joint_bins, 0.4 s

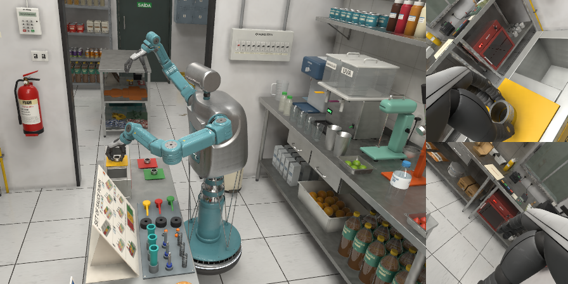R joints 148 70 -81 95 -84 110 -154, 401 -408 487, 0 0 -100, 100 0 0, 96, tips 15 -12 123, 21 106 124, 4 106 125. L joints 87 23 -80 91 55 -66 45, 580 20 125, -2 -4 -100, -90 44 -1, 28, tips 15 -24 124, 24 -68 125, 6 -66 124. Torso joints 263. Base. Camera 731 1739 1039, -34 -84 -42, -94 34 8

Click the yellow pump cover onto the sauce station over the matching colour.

129 129 129 129 129 129 129 255 128 128 128 128 128 128 128 128 128 134 129 133 133 134 120 128 85 126 152 134 129 116 131 128 117 131 128 128 128 128
